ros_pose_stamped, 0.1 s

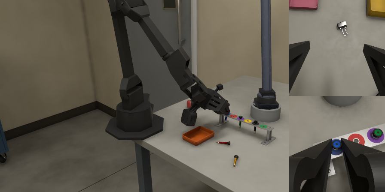R 70 -152 55, -38 63 -68, 86 51 0, 11. L 324 524 193, 45 -48 -75, -71 -71 2, 66. Camera 986 -307 479, -92 -12 -36, -10 99 -7
right_pose: {position: {x: 0.0701, y: -0.1521, z: 0.0554}, orientation: {x: -0.451, y: -0.796, z: -0.198, w: 0.351}}
right_gripper: {position: 0.0110}
left_pose: {position: {x: 0.3245, y: 0.5239, z: 0.1932}, orientation: {x: 0.867, y: -0.354, z: 0.321, w: 0.144}}
left_gripper: {position: 0.0660}

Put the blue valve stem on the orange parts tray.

right_gripper: {position: 0.0010}
left_pose: {position: {x: 0.3245, y: 0.5239, z: 0.1931}, orientation: {x: 0.867, y: -0.354, z: 0.321, w: 0.143}}
